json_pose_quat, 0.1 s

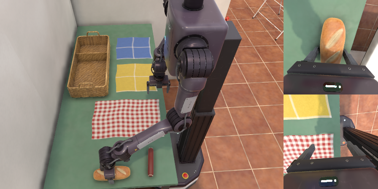R 138 -121 102, 0 0 -100, -100 0 0, 110. L 418 349 13, -1 0 -100, -4 100 0, 82. Base. Camera 284 781 1149, -3 -64 -76, -100 5 0
{"right": {"position": [0.138, -0.121, 0.102], "rotation": [0.001, 0.708, -0.706, -0.001], "gripper": 0.110}, "left": {"position": [0.418, 0.349, 0.013], "rotation": [0.003, 0.020, -1.000, 0.000], "gripper": 0.082}, "base": [0.000, 0.000, 0.000]}

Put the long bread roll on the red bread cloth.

{"left": {"position": [0.418, 0.349, 0.014], "rotation": [0.002, 0.020, -1.000, 0.000], "gripper": 0.057}}
